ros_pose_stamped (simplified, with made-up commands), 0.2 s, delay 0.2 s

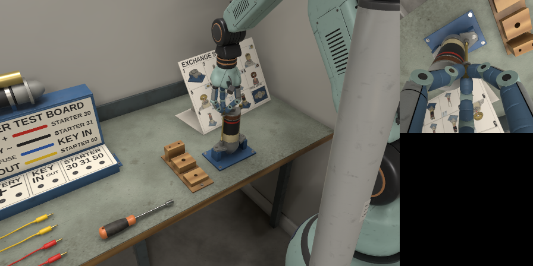R 496 -44 216, 1 1 -100, 85 52 1, 5, tips 0 -11 146, 8 5 146, -10 6 146. Base. Camera -173 501 744, 67 -45 -59, -56 -83 -1
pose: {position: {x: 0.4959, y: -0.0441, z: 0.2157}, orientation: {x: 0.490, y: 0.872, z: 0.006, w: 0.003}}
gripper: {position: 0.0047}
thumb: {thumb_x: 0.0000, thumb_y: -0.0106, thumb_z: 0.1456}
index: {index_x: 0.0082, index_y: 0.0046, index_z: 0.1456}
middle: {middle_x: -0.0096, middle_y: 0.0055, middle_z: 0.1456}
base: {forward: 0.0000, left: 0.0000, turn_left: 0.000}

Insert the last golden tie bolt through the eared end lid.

pose: {position: {x: 0.4969, y: -0.0443, z: 0.2087}, orientation: {x: 0.490, y: 0.872, z: 0.008, w: 0.007}}
gripper: {position: 0.0000}
thumb: {thumb_x: 0.0000, thumb_y: 0.0003, thumb_z: 0.1402}
index: {index_x: -0.0057, index_y: -0.0026, index_z: 0.1373}
middle: {middle_x: 0.0052, middle_y: -0.0028, middle_z: 0.1365}
base: {forward: 0.0001, left: 0.0001, turn_left: 0.000}
